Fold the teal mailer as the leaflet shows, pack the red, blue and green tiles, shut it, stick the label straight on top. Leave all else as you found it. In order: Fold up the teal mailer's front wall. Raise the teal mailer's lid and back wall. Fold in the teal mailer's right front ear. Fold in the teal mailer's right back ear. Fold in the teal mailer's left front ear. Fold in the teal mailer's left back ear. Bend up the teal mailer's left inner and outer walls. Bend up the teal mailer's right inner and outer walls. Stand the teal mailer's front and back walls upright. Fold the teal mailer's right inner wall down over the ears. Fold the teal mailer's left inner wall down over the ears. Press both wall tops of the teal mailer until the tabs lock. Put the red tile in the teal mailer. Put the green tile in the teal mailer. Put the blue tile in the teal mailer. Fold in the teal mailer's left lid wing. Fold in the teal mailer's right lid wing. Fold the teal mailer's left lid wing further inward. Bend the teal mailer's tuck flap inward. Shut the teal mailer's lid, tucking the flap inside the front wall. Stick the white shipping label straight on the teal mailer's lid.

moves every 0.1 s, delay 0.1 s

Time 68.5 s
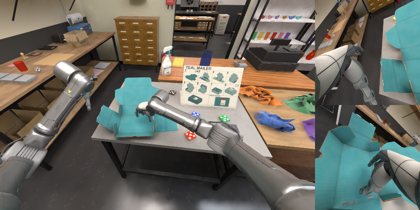C542 R478652387498600501411497545054t511503634i516599635m507547581r489543571e567603316 L407612382507599487547486413104t506536619i525359613m506364616r488363613e386604296 E503542

R501497499i500498500 L503500499501501500500t500496504i500501501m500500501r500500501
R501483499t501504500i500495499 L515504499502507498500t501490509i500505505m500506507r500506506
R502468499t502507497i500492496 L529509499504515496500i500508508m500510509r500510509e502508494
R507464499500503500500t502510493i500490492 L539513499505521495500t501491506i500510510m500511510r500511510
R513469499499508499500t503510491i500490490 L542514499505524494500t501491504i500511510m500511509r500511509
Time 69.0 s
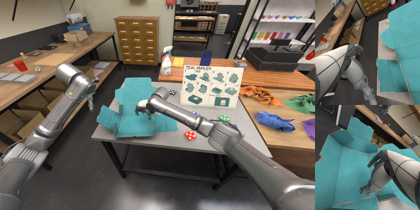C542 R478648387498600501411497545050t511505634i516595635m507547581r489543571e568601317 L411613382508599489541487410104t506533622i525361615m506362618r489361613e386606294 E503542

R519479498498517499500t502510491i500490492 L544515499505525493500t501489504i500511509m500511508r500511508
R524486499497525499500t502510494i501490496 L544515500506525493500i500511508m500511507r500511508
R528492498497530498500t502509497i501491499 L544516500506525493500i500511507m500512507r500511507
R530493498497531498500i500497500e508509493 L544516500506525493500t500498500i500510506m500505503
R531494498497532498500i500497500e507508494 L542516500506524493500t500497501i500507504m500505503r500505503
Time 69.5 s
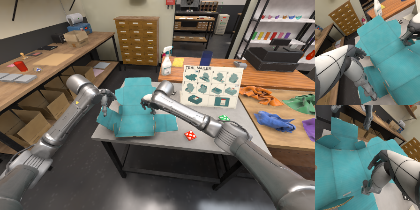C542 R488635387499600498430501572023t515523622i517576624m507547581r489543571e574602316 L435622383515599493493494400104t508518629i525379630m506381632r489380628e389612291 E503542

R532495499497532497500t500503500i500499500 L540517500506523493500t501494504i500506503m500503502r500503502
R532497499497532497500t499498502i501493498m500500499r500500499 L532521500505518494500t500496502
R531499499497531497500t500499500i500499500r500500501 L522525500503512496500t501495503
R533504499496531498500t500502500i500499500r500500501 L512533499501506498500t500498501r500501500
R535511499495531499500i500503501r500500501 L505539499t500498501
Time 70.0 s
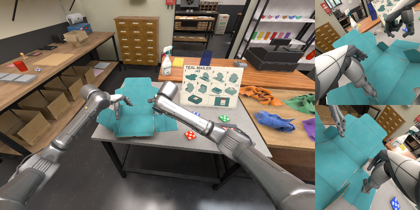C542 R504633386500600493480507598018t515525623i518571623m507547580r489543571e576607312 L452633383522597495459504409104t508512632i525388635m506387636r489386631e394617290 E503542

R537520499494531500500m500500501 L502543499
R537527499494531501500t500501500i500501500 L501544499501500500500
R538530499494531501500 L501538499
R537531499494531501500e497510491 L501531498
R536530499494530501500e497507493 L501524499
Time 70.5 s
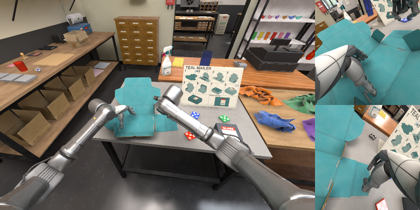C542 R522643386492599485535517592016t516528622i518574623m507547580r489543572e576614307 L453654383523597495457505410104t509511633i525388635m506387636r489387631e398624284 E503542

R532527499495527501500 L501519499
R521518499497517501500 L500515498
Lt500496501m500499500
hold
Lt501495502
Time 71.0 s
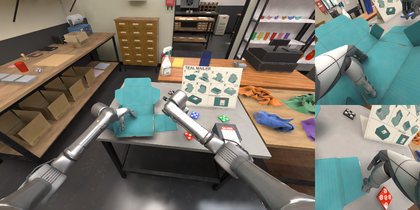C542 R534655387483597483565524572016t516528622i518574623m507547581r489543572e574617305 L453660385521598496458505410104t508513632i525388635m507388635r489387631e399625285 E503542

hold
Lt501494502
R499500501 Lt501493502
R498500503 L499514497m499499501
Lt501492502
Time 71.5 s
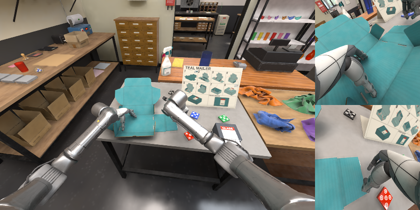C542 R534655387484597483565524572016t516528622i518574623m507547581r489543572e574617305 L453660385521598495458505409104t508513632i525388635m507388635r489387631e399625285 E503542

Lm498499501
Lt501491503
Lt501490503
Lm498499502
R500506500 Lt501489503
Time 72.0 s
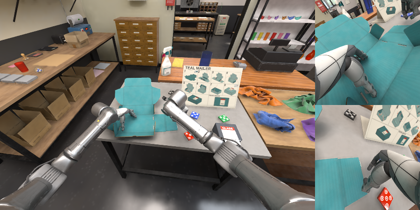C542 R534655388484597483565524572016t516528622i518574623m507547581r489543572e574617306 L453660385521598495458505409104t508513632i525388635m507387635r489387631e399625285 E503542

R499514500
R499518501 Lt502489503
R498517501 Lm497499501
R496512500 Lt502488503
R493506500
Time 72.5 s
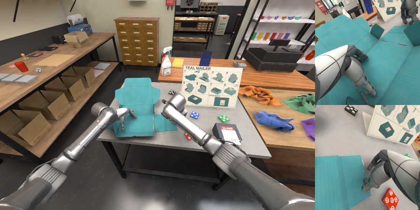C542 R533662388484597482565524572016t516528622i518574623m507547581r489543572e573618305 L453659385521598496458505410104t508512632i525388635m507387636r489387631e399625285 E503542

R492502500 Lt502487504
R491501500
R493497500499500500500
R495492500i500501501 Lt502486504
R496487501
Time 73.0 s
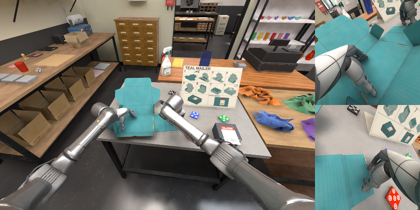C542 R530661388484597482565524572017t516528622i517576624m507547581r489543572e570618305 L453659385521598496457505410104t509512632i525388635m507387636r489387631e399625285 E503542

R496484501i500498500 Lm497499500
R495482501i500497500 Lt502486504
R495481501i501496499e501492507
R494480501i501495499e505489510 Lm497500501
R493479501i501494498e507486512 Lt502485504
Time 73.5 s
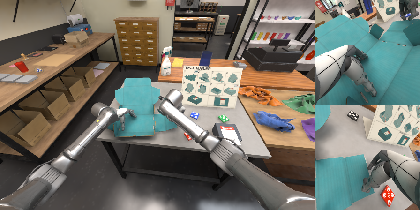C542 R528653388484597482565524572018t516528622i517576625m507547581r489543572e570616307 L453660385521598495457505410104t509511633i525388635m506387635r489387631e399625285 E503542

R491478501e503487511
R490478500i501495498e497490509
R492485500e496494506
Lt502484504
Lm497501501
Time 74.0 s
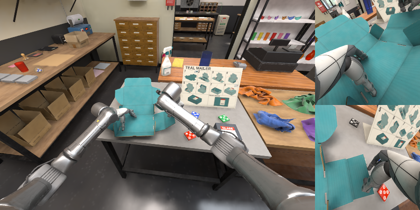C542 R525643388484597482565524572016t516528622i517573623m507547581r489543572e571611312 L453659385521598495457505410104t509511633i525388635m506386635r489387631e399625285 E503542

hold
R500501501
R505506501
R510513501 Lt502483504
R513519502499500501500i500499500 Lm498502502
R513522503
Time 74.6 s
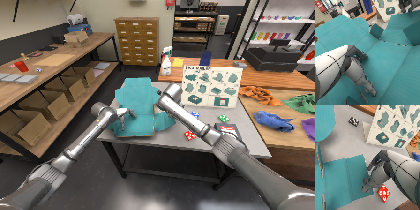C542 R527646388484597482565524572015t516528622i518572623m507547581r489543572e572612311 L453659385521598495457505410104t509511633i525388635m506386635r489387631e399625285 E503542

R511526504497500503500
R509528505495500504500i500502501
R505524505495500505500 Lm497503501
R499517504496500504500 Lt502483504
R491509502497500503500
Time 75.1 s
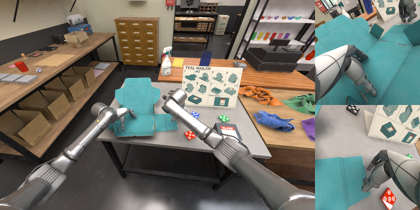C542 R532658390478595476563533570016t516528623i518573624m507547581r489543572e573614309 L453659385521598496457505410104t509511633i525388635m507386636r489387631e399625285 E503542

R485501501498499502500
R485493501498499502500 Lt503482504m497503501
R484486501497498503500
R482474500496497504500i501491498e495487511 Lt503481504
R479464499496495505500i502486497e500482514
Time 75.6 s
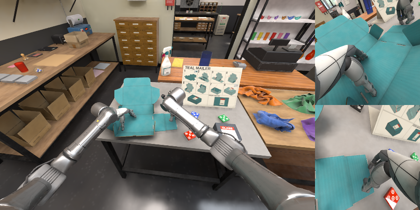C542 R527658390475592471561539569022t516528623i516584626m507547581r489543572e569612311 L453659385521598496457505410104t509511633i525388635m505387635r489387631e398625285 E503542

R473460498501494504500i503481495e503481514 Lm500503502
R468463496506493501500i504479495e499487509 Lt503480504
R464469495510494500500i503485495e494495504 Lm501503502
R461474495513496501500e494497503 Lm502504501
R460481496513501506500i500496499e496499502
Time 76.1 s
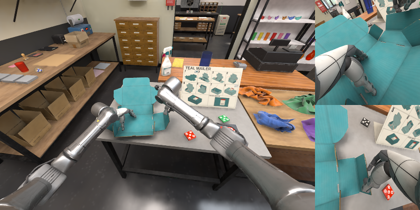C542 R515640389474593474554536576014t516528622i519568621m507547581r489543572e569606316 L453659385521598495458505410104t509510633i525388635m505386635r489387631e399625285 E503542

R459488497512505511500i500499501e497501500
R458497497512507514500i499502502e497506497 Lt503483503m501506501
R458503497513507514500i499504502e496509494 Lm502506502
R462510497515508514500i499505502e498512491
R469512497515508512500i499505502e497517487 Lm502506502
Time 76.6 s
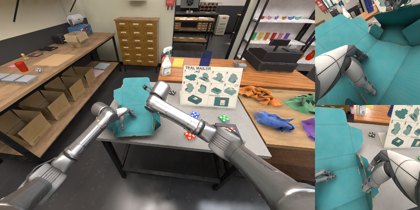C542 R494634388457590499555527579013t516528623i519567621m507547581r489543572e568607315 L453659385520598495458504409104t509510633i525388635m506386635r489387631e399625286 E503542

R490506499505503504500i499506503e500506496 Lt502483504
R513497502492496496500i499506503 Lm502507501
R535492505484491489500i499505502
R547494505483490485500i499504501
R551499504484491484500 Lm500506502
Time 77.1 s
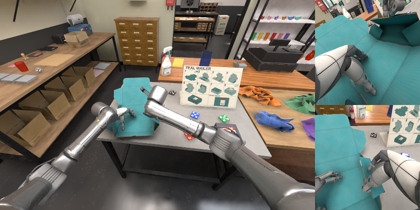C542 R493635388456590500555527579016t516528622i518573624m507547581r489543572e570606316 L453659386521598495458504409104t509510633i525388635m508388635r489387631e400625285 E503542

R547503504486492485500 Lm499505502
R540495503490495491500e516481508
R533483503495498496500i500499500e519483506
R526469503501495495500i500498499 Lm498505502
R518460503506490492500
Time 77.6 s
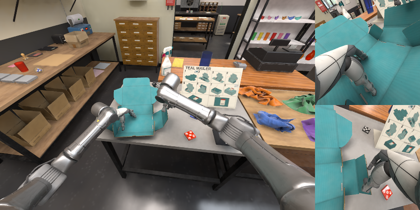C542 R516632388475594477552533579017t516528622i517576625m507547581r489543572e579596320 L453659385521598495458505409104t509510633i525388635m508388635r489387631e399625285 E503542

R512456502509486489500 Lm498504502
R507458502509485489500i500499500
R504473502506489492500 Lm498504501
Lt502484503
R500500501
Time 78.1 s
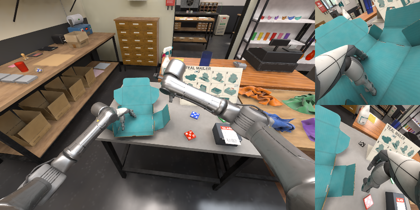C542 R523612390494599487538514591016t516528622i517574624m507547581r489543572e586585324 L453659385521598495457505410104t509509633i525388635m507388636r489387631e399625285 E503542

hold
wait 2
Lm498503501
R500502501
hold
Lt502484504
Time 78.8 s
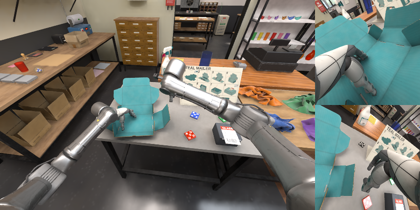C542 R523612390495599487537514592016t516528622i517574624m507547581r489543572e586585324 L453659385521598495457504410104t509510633i525388635m507388635r489387631e399625285 E503542

hold
hold
Rt500499500i500501501
Rt499494505i500509507m499500508r500499504 Lm498503502
R500500500t496481511i502523512m498513534r499499522
Rt494469511i504532510m498535550r498525551
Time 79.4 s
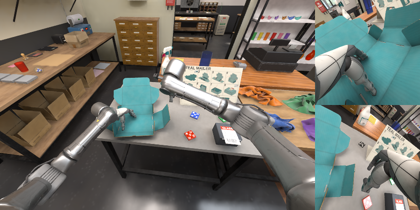C542 R523612390495599487537514592019t516527624i517576626m507547582r489543573e586585324 L453659385521598495457505410104t509509633i525388635m507388635r489387631e399625285 E503542

Rt495469505i507527503m500560542r498554555 Lt502485503m498502501
Rm501553521r500566535 Lt502486503m498502501
Rt499491498i504505499m502530505r501547509
Rm501512500r501521498 Lt502486503
Rr501508498
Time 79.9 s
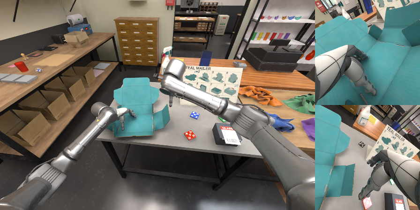C542 R523612390495599487537514592101t509491633i524609636m506608636r488605633e586585324 L453659385521598495457505410104t509510633i525388635m507388635r489387631e399625285 E503542

R494503495502498500500t501505500i500498500m500497499r500499499
R484509484506494500500t501508501i500494501m500492500r500494500
R475515474509490499500t502511501i500491501m500489500r500490500e504515492 Lm498501501
R470518468511487498500t502510500i500490500m500489500r500489500
R467519466512486498500t502511500i500489500m500489500r500489500
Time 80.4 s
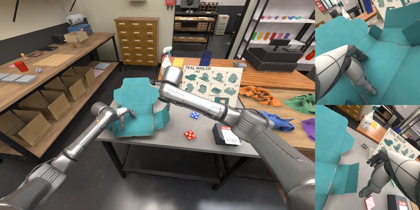C542 R517616384496600494530507595091t510498634i525606636m506604635r488605631e587589322 L453659385521598495457505410104t509510633i525388635m507388635r489387631e399625285 E503542

R466521465512486499500t502510500i500490500m500489500r500489500
R467520466512486499500t502510500i500490500m500489500r500489500
R467520466511486499500t502511500i500490500m500489500r500489500e495517492 Lm498501501
R467520465511487499500t502510500i500490500m500489500r500489500e493515493
R468521466512487499500t502510500i500490500m500489500r500489500e492515492
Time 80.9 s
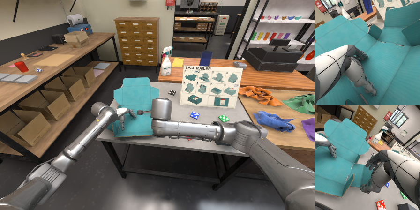C542 R502624369498599514508486599061t512512634i525591636m506588635r489589631e585599317 L453659385521598495457504410104t509510633i525388635m507388635r489387631e399625286 E503542

R470523469512488499500t501509500i500489500m500489500r500489500e491517491
R475527474513490500500t501509501i500489500m500495500r500490500e492519489
R480533482514493501500t501508501i500494500m500495500r500495500e493521487 Lm498500501
R485539489516497502500t500503500i500494500m500496500r500496500e493523484
R490538495515499502500t501503500e493521485
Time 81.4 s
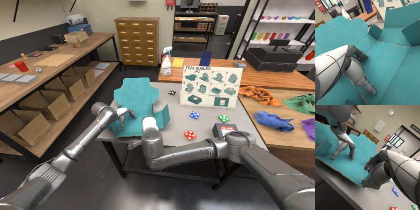C542 R486638353494592539487461591029t515528635i525574636m506573635r489572631e581608312 L453659386521598495457504410104t509510633i525388635m507388635r489387631e399625286 E503542

R494530501511499502500t501506498i500494499m500498499e495514489
R497520507507499502500t500501500i500499500m500499500
R499514510504500501500t500501500 Lt502487503
R499511512503500501500t500498500i500501500
R499510513503500501500 Lt502488503
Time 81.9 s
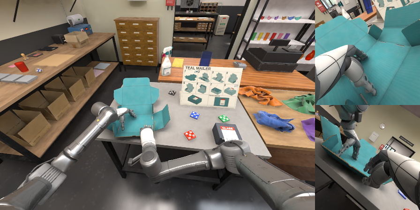C542 R483651354491583555487444582021t516532634i525569636m506570635r489570631e578615307 L453659386521598495457504410104t509510633i525388635m507388635r489387631e399625286 E503542

R500509511 Lt502489503
R500505506501500500500
Lt501490502
hold
Lm498499501
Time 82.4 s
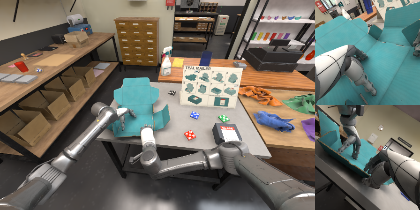C542 R482655358491581558487441580022t515531634i525569635m506569635r489570631e577615307 L453659386521598495457505410104t509510633i525388635m506388635r489387631e399625286 E503542

hold
Ri500499500m500498500r500498500
Rt501503501i500495500m500495500r500495500 Lt501492502i500498499m498496500r500498499
Rm500495500r500495500 Lm498496499
Rt501504501i500495500m500495500r500495500 Lm498495499
Rt501505500i500495500m500495500r500495500 Lt501491502
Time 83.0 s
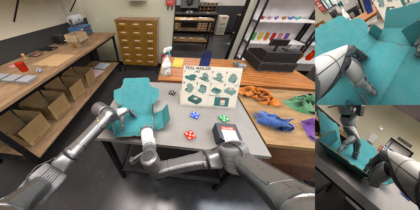C542 R482655358491581558487441580016t516533634i525566635m506565635r489566631e577615307 L453659386521598495457504410104t509510633i525387634m506388635r489385631e399625286 E503542

Rt501506500i500495500m500495500r500495500
R500500500t501506500i500495500m500495500r500495500 Lm498495500
Rt501505500i500494500m500495500r500495500
Rt501505500i500495500m500495500r500495500
Rt501507498i499496499m500498499r500495500
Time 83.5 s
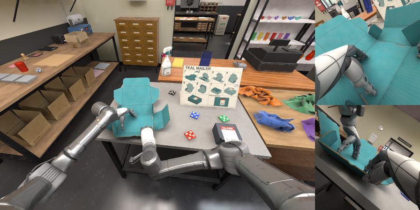C542 R482655358491581558487441580002t517540635i525559636m506558636r489558632e577615307 L453659385520598494457504410104t509511633i525386634m506385634r489385630e399625286 E503542

Rt502522491i497489494m500495496r500496500
Rt504535482i496482490m499491494 Lm499497500
Rt505537480i496479489m499489494r500493497
Rt504536480r500492496 Lm499498500
Rt504535481m500489494r500491496
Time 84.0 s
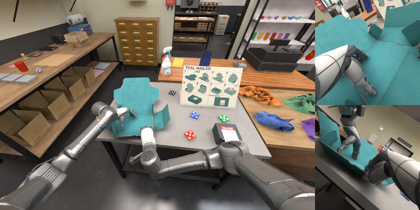C542 R482655358491581558487441580000t517544634i524558635m506557635r488555632e577615307 L453659385520598494457503410104t509511633i525386634m506384634r489385630e399625286 E503542

Rt504535481r501492496 Lm500499500
Rt504536481
Rt504536481 Lm500500501
Rt504536481
Rt504536481 Lm500501501
Rt504536481
Rt504535481 Lm500502501
Rt504535481
Rt504535481
Rt504535481 Lm500502501
Rt504535481 Lm500503501
R500500500498500500500t504535481
R499496506491501499500t504535481e500491508
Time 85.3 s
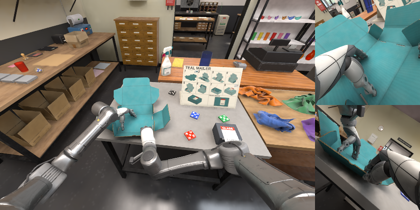C542 R482654358491581558487441580000t517543634i524557635m507557635r489555632e577615307 L453659385520598494458503409104t509511632i525386634m506384634r489385630e399625286 E503542

R498491513481501498500t504535481e499483515 Lm501504501
R498488517476500497500t504535481e498478519
R498490518475500496500t504536481m498490495e496477519
R498492519475500496500t503536481 Lm501505502
R498493520475500496500t503535481
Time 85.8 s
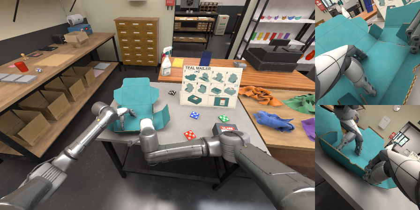C542 R482651364496596527485472595000t517543634i524557635m506556634r489554631e576607314 L453660386520598494458503409104t509511632i525386634m506384634r489385630e399625286 E503542

R498496521476500496500t503535481
R498498521478501497500t503535481 L501513496m501506502
R498502515486501498500t503535482m501491496 L500500496m501506501
R499506510t503536482i496481491 L499483497501500497500t501490502
Rt503536481m500492496 L499464499m500505501
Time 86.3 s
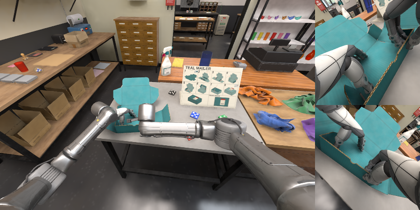C542 R481650370501600493484507598000t517543634i524556635m506555635r489554631e570597320 L453659384521598494458503409103t509506634i525386634m507388635r489385630e399625285 E503542

R501506500t503536481i496482491 L498451501501499499500t499504499m499498499
Rt505537480i494481490m499491495r500495498 L497457502500497500500t499509498m499496499
R502506499500500500500t505537480 L496470505499495501500t499510498
R502506500t505537481i497480490 L493482507497491502500
Rt504536481 L492489508495488504500
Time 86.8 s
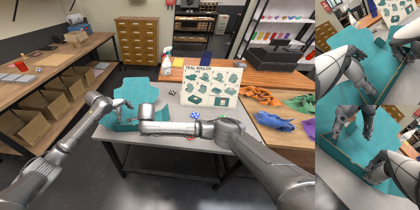C542 R481650371501600493484507598000t517543634i523556635m506555635r489554631e570597321 L451641386522598496462504408104t509510633i525386634m506386634r489385630e396620289 E503542

Rt504536481 L491492509494486506500
Rt504536481 L491493510494485506500
Rt504537481 L490493511494484506500
Rt504537481 L490494511494484506500
Rt504536481 L490494511494485506500
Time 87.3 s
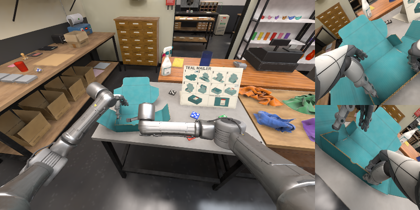C542 R481650371501600493484507598000t517543634i523556635m506555634r489553631e570597320 L446636390515598490486492401104t508512632i525386634m506386634r489385630e399616296 E503542

Rt504536481r500494497 L490494511494485506500
Rt504536481 L490493511495485506500
Rt504536481i497481491 L490494510495486506500
Rt504537481 L494496507497491504500
Rt503537481 L498498502
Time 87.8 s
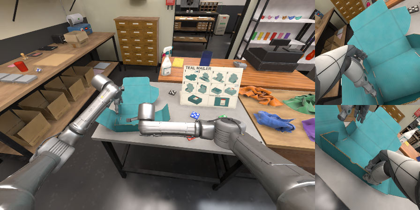C542 R481650371501600493484507598000t517543634i526556635m506555634r489553631e570597320 L439633396509598482517481403104t508512632i525386634m506386634r489385630e404611305 E503542

Rt503537480i494482491r500495498
Rt503537480 L500500499500500500500
Rt503537480 L501501500t500501499i500499499m500499499r500499499
Rt503537480 L500508502t500504497i500495497m500495497r500496497
Rt503537480r500494497 L499516503t499508495i500492495m500492495r500492495
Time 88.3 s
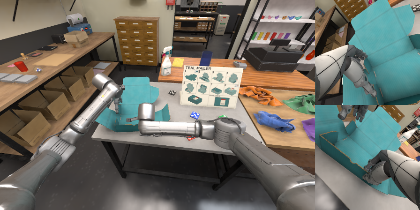C542 R481650371501600493484507599000t517543634i527556635m506555634r489553631e570597320 L439633396509598482518481404104t508512632i525386634m506385634r489384630e404611306 E503542

Rt503537480 L499519503499500500500t499511495i500490494m500490494r500491494
Rt503537480 L499518501t499511495i500490493m500490493r500491494
Rt503537480 L500513497497500500500t499507497r500493495
Rt503537480 L500507492496500500500
Rt503537480 L501503488500500500500r500498499
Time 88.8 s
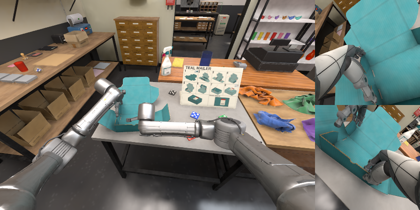C542 R481650371501600493484507599000t517543634i527556635m506555634r488553631e570597320 L438642396509597479518478404104t507524626i525373625m506371625r489372621e405613304 E503542

Rt503537480 L501503484505500501500
Rt503537480 L502503482506500501500m500503502
Rt503537481 L502504482505501501500m500505503
Rt503537481 L502506483504501500500
Rt503537481 L502507483503501500500m500507504
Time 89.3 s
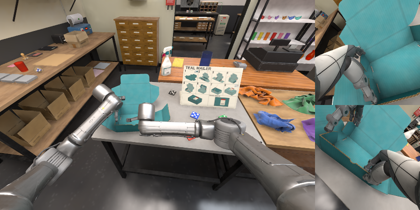C542 R481650371501600493484507599000t517543634i527556635m506555634r488553631e570597321 L439642390507599488518487402104t507524626i525372624m507367623r489371621e402618297 E503542

Rt503537481 L502509483502500500500m500509504
Rt503537481 L502511484501500500500m500510505
Rt503537481 L503515485503500500500m499511505
Rt503537481i493481491 L503517487504501501500m499512505
Rt503537481m499492496 L502516491501501500500m499513506
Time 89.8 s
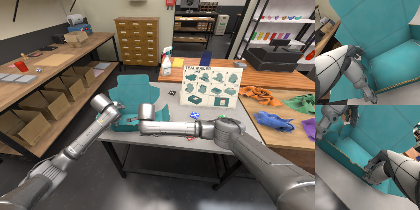C542 R481650371501600493484507599000t517543634i527556635m506555634r488553631e570597321 L439644383505600501518500402104t507524626i525372624m506367623r489371621e399623287 E503542

Rt503537481 L501512496
Rt503537480i494481490 Lm500511506
Rt503537481 Lm501509505
Rt503537481 Lm501506504
Rt503537481 Lm501502503
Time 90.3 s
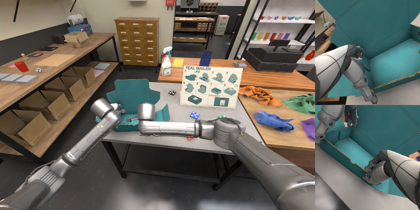C542 R481650371501600493484507598000t517543634i524556635m506555634r488553631e570597321 L439645382504600505517504402104t507524626i525372624m506378626r489371621e399626284 E503542

Rt503537481 Lm501499503
Rt503537481 Lm501497502
Rt503537481 L500510501m501495502
Rt502537480 L500510504m501494502
Rt502537481 L500510504m501492501
Rt502537481 Lm501491501
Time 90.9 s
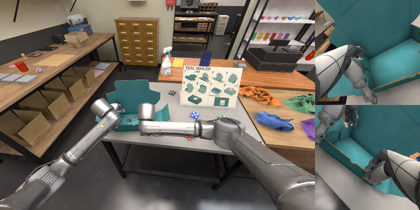C542 R481650372501600493484507598000t517543634i523556635m506555634r488553631e570597322 L439645383504600505517504402104t507525626i525372624m507378626r489371621e399626284 E503542

Rt502537481
Rt502537481 Lm499505504
Rt502537481 Lm499511506
Rt502537481 Lt500503499m498513507
Rt501537481 Lt500496503
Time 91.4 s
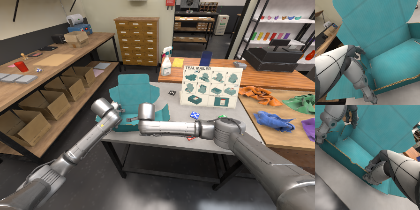C542 R481650371501600493484507598000t517543634i523556635m506555634r488553631e570597321 L439646383505600504517504402104t507525626i525372624m508359621r489371621e399625284 E503542

Rt501537481 L501508499t502486507
Rt501537481 Lt501488506
Rt501537481 Lt501491504
Rt501536481 L501508499495500499500t502486505
Rt501536481 Lt502482506
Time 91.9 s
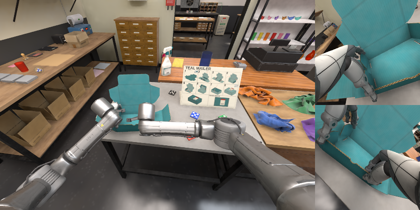C542 R481650371501600493484507598000t517543634i523556635m506555634r488553631e570597321 L439646383505600504517503401104t507520629i525372624m507359621r489371621e399625284 E503542

Rt500536481
Rt500536481
Rt500536481m500491495r501494497
Rt500536481
Rt500536481
